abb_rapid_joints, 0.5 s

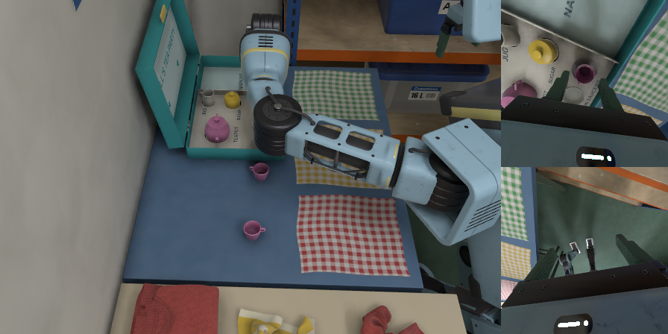R joints 141 36 -86 108 -74 99 -106, 478 -140 166, 0 0 -100, 0 -100 0, 110. L joints 126 46 -86 74 88 -91 10, 639 351 64, 6 -2 -100, -30 -95 0, 55. Torso joints 258. Base. Camera -297 833 948, 60 -28 -75, -43 -90 0
T_ROB_R: MoveAbsJ [140.9,35.8,-85.6,108.0,-74.4,98.5,-106.2], vmax, fine, tool0;
T_ROB_R: g_MoveTo 110.0;
T_ROB_L: MoveAbsJ [126.3,46.1,-85.6,74.0,88.1,-91.0,10.1], vmax, fine, tool0;
T_ROB_L: g_MoveTo 55.2;
Set_torso [258.4];
Set_base [0.0,0.0,0.0];

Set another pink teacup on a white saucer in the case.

T_ROB_L: MoveAbsJ [127.6,55.6,-83.6,86.4,89.0,-94.8,27.9], vmax, fine, tool0;
